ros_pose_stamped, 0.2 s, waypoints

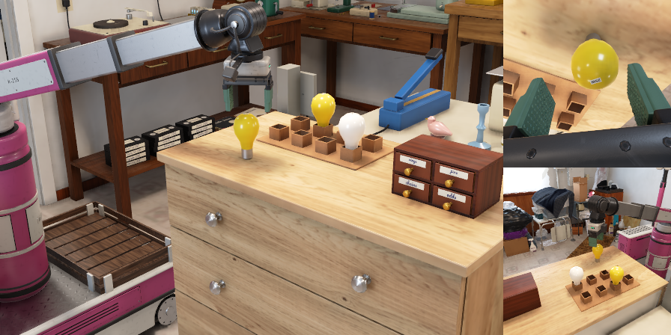R 153 -885 132, 0 0 -100, -57 82 -1, 76. Camera -872 -1907 574, 66 65 -38, 70 -72 -3
pose: {position: {x: 0.1534, y: -0.8848, z: 0.1318}, orientation: {x: -0.298, y: 0.955, z: -0.003, w: 0.001}}
gripper: {position: 0.0758}

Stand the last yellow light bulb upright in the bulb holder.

pose: {position: {x: 0.1539, y: -0.8746, z: 0.1038}, orientation: {x: -0.298, y: 0.955, z: -0.002, w: 0.001}}
gripper: {position: 0.0718}
